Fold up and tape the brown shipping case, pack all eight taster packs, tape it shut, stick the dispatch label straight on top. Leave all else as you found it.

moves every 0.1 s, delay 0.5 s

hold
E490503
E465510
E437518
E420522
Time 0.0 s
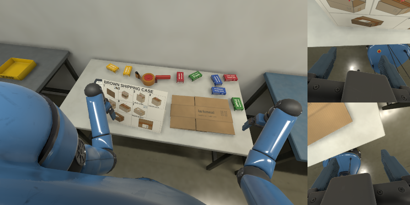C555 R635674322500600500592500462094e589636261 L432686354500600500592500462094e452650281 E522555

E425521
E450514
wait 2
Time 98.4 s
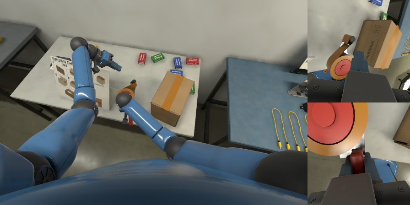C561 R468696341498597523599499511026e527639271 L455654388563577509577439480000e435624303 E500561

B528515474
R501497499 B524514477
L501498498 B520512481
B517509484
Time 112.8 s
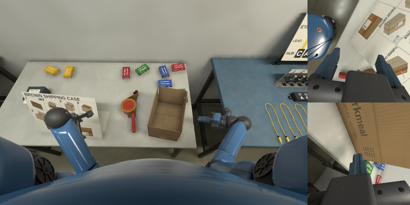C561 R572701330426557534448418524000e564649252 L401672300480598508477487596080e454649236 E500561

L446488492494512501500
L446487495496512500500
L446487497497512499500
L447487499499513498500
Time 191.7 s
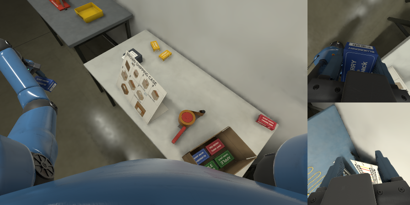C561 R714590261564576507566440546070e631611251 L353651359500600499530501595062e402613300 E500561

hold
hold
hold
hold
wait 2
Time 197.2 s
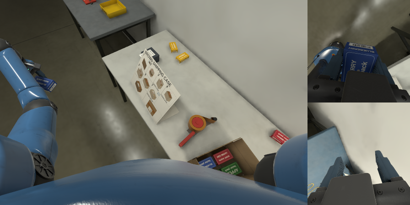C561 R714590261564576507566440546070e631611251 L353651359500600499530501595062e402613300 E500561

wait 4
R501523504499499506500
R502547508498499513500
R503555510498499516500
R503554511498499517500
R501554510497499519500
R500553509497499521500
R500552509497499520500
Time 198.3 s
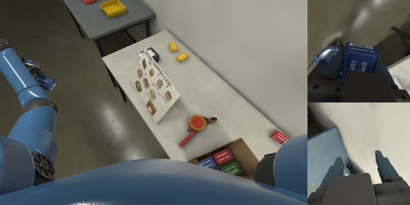C561 R714597262559580507569445547070e630612252 L353651359500600499530501595062e403613300 E500561

R501551509498499518500
R501546508498499516500
R501540507498499514500
R501531506499499510500
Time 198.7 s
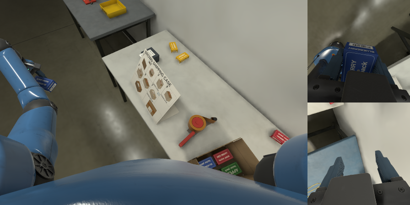C561 R715621267534594504581469550070e630611255 L353651359500600499530501595062e402613300 E500561

R500514503
R500502500
R500499499500500500500
hold
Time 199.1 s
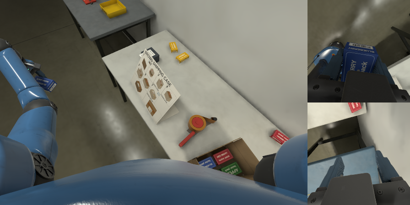C561 R715646271504600500585497552070e636602257 L353651359500600499530501595062e402613300 E500561

hold
R500501500 L501500500
R500505500e499505500 L501503500e500504500
R500509500e500510500 L500509500e500510500
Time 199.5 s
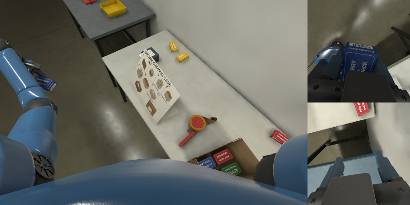C561 R715650272500600500585500552070e637599258 L353651359500600499530501595062e402613300 E500561

R500514500e500515500 L500514499e500515500
R500518500e500518500 L500518500e500518500
R500522500e500520500 L500522500e500520500
R500525500e500521500 L500524500e500521499
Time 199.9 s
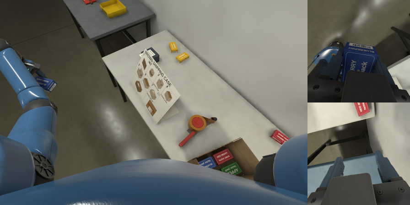C561 R715650272500600500585500552070e637600258 L353652359500600499530501595062e402613300 E500561

R500523500e500521500 L500521499e500521500
R500521499e500521500 L500520499e500520500
R500519499e500520500 L500519500e500520500
R500519499e500520500 L500519500e500520500
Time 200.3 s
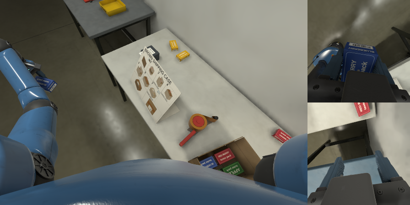C561 R715650272500600500585500552070e637601258 L353652359500600499530501595062e403614300 E500561

R500519500e500520500 L500519500e500520500
R500520500e500520500 L500520500e500520500
R500520500e500520500 L500519500e500520500
R500520500e500520500 L500519499e500520500
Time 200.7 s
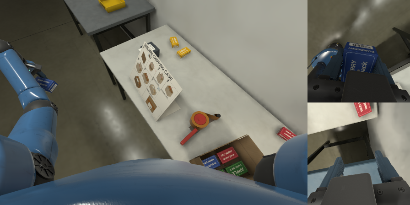C561 R715651272500600500585500552070e637601258 L353653359500600499530501595062e402614300 E500561

R500519500e500520500 L500518499e500520500
R500519500e500520500 L500518499e500520500
R500519500e500520500 L500518500e500520500
R500521499e500520500 L500520500e500520500
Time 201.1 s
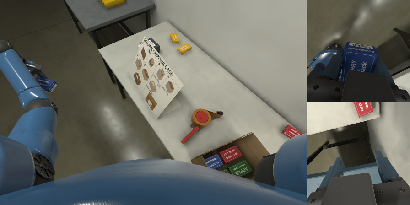C561 R715651272500600500585500552070e637601258 L353653359500600499530501595062e403614300 E500561

R500520499e500520500 L500520500e500520500
R500519500e500520500 L500519500e500520500
R501520500e500520500 L500519500e500520500
R500521500e500521500 L500520500e500520500
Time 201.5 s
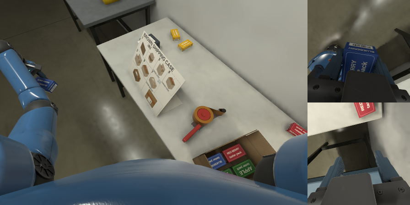C561 R715651272500600500585500552070e637601258 L353653359500600499530501595062e402614300 E500561

R500520500e500521500 L500519500e500520500
R500516500e500520500 L500516500e500520500
R500511499e500517500 L500511500e500517501
R500506499e500510500 L500505499e500509500
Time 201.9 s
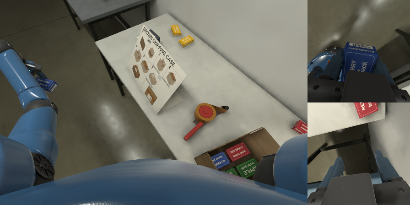C561 R715651272500600500585500552070e637601258 L353653359500600499530501595062e402614300 E500561

L500501499
hold
R500501500
hold
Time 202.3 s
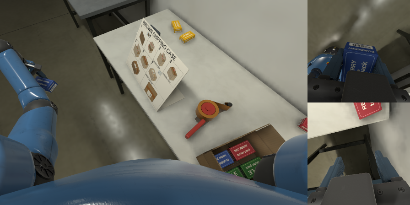C561 R715650272500600500585500552070e637600258 L353652359500600499530501595062e402614300 E500561

hold
R495495518500496500500
R489490537500493500500
R487489544500492500500
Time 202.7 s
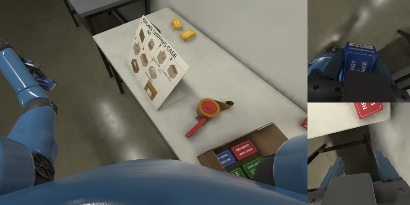C561 R715649272500600500585500552070e637599258 L353651359500600499530501595062e402613300 E500561

R487489543500492500500
R488489543500492500500
R489492541500492500500
R491509530500494500500
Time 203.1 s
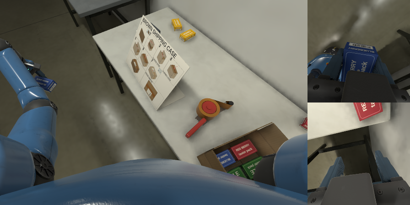C561 R714648278500600500583500556070e636600262 L353651359500600500530501595062e402613300 E500561

R494524518500497500500
R497520508
R500506502501499500500
R501500499
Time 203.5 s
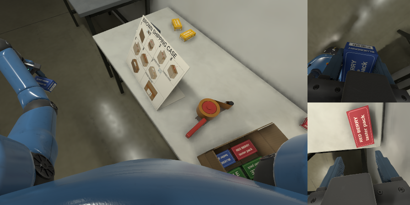C561 R708643299500600500574500567070e634598272 L353651359500600499530501595062e402613300 E500561

hold
R499502501500501500509
R492516507
R487531512500501500510
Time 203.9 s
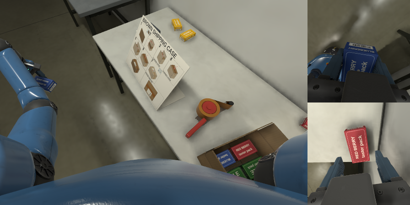C561 R706650304500600499572500569070e632599274 L353651359500600499530501595062e402613300 E500561

R489539510
R495540505
R498532501
R500520500
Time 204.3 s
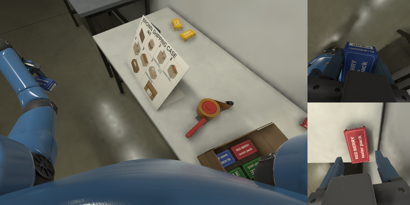C561 R706651305500600500573500569070e631601275 L353651359500600499530501595062e402613300 E500561

R500510499
hold
hold
R500499500500500500466
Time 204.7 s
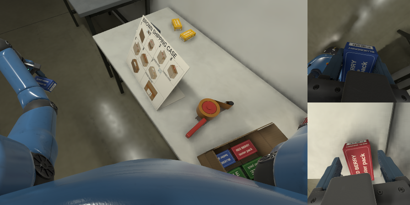C561 R701669308500600500573500568080e629604276 L353651359500600499530501595062e402613300 E500561

hold
hold
hold
hold
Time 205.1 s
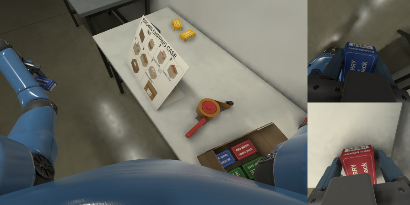C561 R701672308500600500573500568080e629604276 L353651359500600499530501595062e402613300 E500561

hold
hold
hold
hold
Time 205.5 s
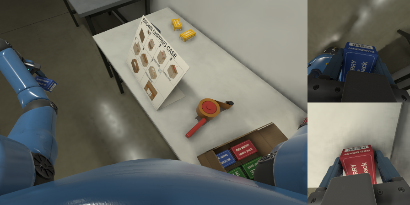C561 R701672308500600500573500568062e629604276 L353651359500600499530501595062e402613300 E500561

hold
R500499500
R500493500
R500485500
R500474499 L500499500
R500467499
R500477499
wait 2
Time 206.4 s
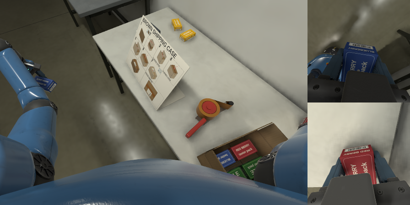C561 R701670308500600500573500568062e628605275 L353651359500600499530501595062e402613300 E500561

hold
hold
R500499500
R500497500 L500498500
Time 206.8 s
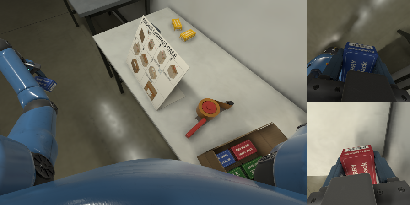C561 R701659308500600500573500568062e629605275 L353651359500600499530501595062e402613300 E500561

R500494500e499495500 L500494500e500495500
R500488500e499489500 L500488500e500488500
R500483500e499483500 L500482499e500483500
R500478499e500481500 L500478499e500480500
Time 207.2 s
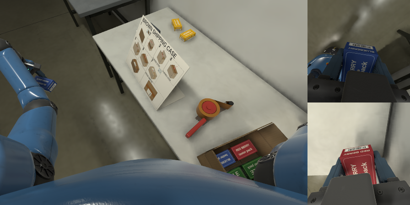C561 R701660308500600500573500568062e628605275 L353651359500600499530501595062e402613300 E500561

R500475499e500480500 L500475499e499479501
R500477499e500481500 L500477500e499479500
R500480500e500481500 L500480500e500480500
R500480500e500481500 L500481499e500481500
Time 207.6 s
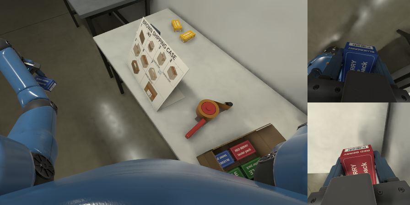C561 R701659308500600500573500568062e628606275 L353651359500600499530501595062e402614300 E500561

R500479500e500481500 L500480499e500481500
R500481500e499482500 L500481499e500481500
R500482500e499482500 L500482500e500481500
R500481499e499482500 L500481500e500481500
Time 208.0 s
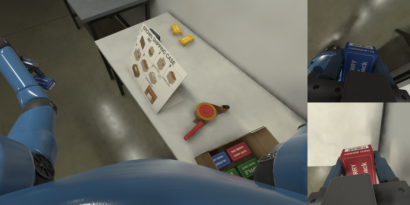C561 R701658308500600500573500568062e629605276 L353650359500600500530501595062e402612300 E500561

R500481499e500482500 L500481500e500481500
R500481500e500482500 L500481500e500481500
R500481500e500482500 L500481499e500481500
R500481500e500482500 L500481499e500481500
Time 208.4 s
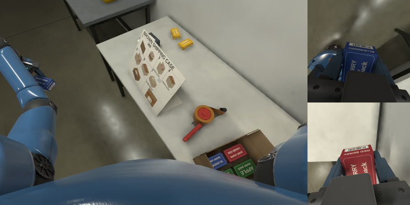C561 R701658308500600500573500568062e628605276 L353650359500600499530501595062e402612300 E500561

R500481499e500482500 L500481499e500481500
R500481499e500481500 L500481500e500481500
R500481500e500481500 L500481500e500481500
R500483500e499482500 L500483500e500481500
